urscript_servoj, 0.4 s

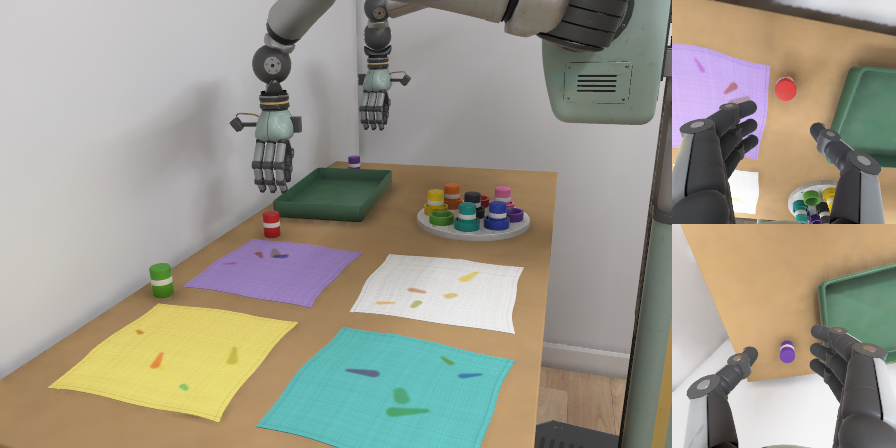R joints 111 37 -129 66 -72 25 28, 640 -390 159, 0 -1 -100, 0 100 -1, 61, tips 0 -40 145, 23 39 147, 0 38 147, -23 38 147. L joints 107 16 -124 72 -66 24 -114, 642 155 127, 0 0 -100, 17 -99 0, 62, tips 0 40 145, 23 -39 146, 0 -39 147, -23 -38 147. Torso joints 749. Base. Camera -4 1188 443, 42 -84 -33, -90 -44 -4
servoj([1.9366, 0.6429, -2.2548, 1.1584, -1.2629, 0.4394, 0.4837]) # right
rq_move(132) # right
set_thumb([0.000, -0.040, 0.145]) # right
set_index([0.023, 0.039, 0.147]) # right
set_middle([0.000, 0.038, 0.147]) # right
set_ring([-0.023, 0.038, 0.147]) # right
servoj([1.8600, 0.2816, -2.1703, 1.2482, -1.1594, 0.4185, -1.9974]) # left
rq_move(130) # left
set_thumb([0.000, 0.040, 0.145]) # left
set_index([0.023, -0.039, 0.146]) # left
set_middle([0.000, -0.039, 0.147]) # left
set_ring([-0.023, -0.038, 0.147]) # left
set_torso([0.749])
set_base([0.000, 0.000, 0.0000])

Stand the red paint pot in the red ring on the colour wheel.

servoj([1.9449, 0.6552, -2.2507, 1.1794, -1.2645, 0.4305, 0.4911]) # right
rq_move(131) # right
set_thumb([0.000, -0.041, 0.145]) # right
set_middle([0.000, 0.039, 0.147]) # right
set_ring([-0.023, 0.039, 0.147]) # right
servoj([1.8658, 0.2904, -2.1650, 1.2678, -1.1607, 0.4099, -1.9885]) # left
rq_move(129) # left
set_thumb([0.000, 0.040, 0.144]) # left
set_ring([-0.023, -0.039, 0.147]) # left
set_base([0.027, 0.000, 0.0000])
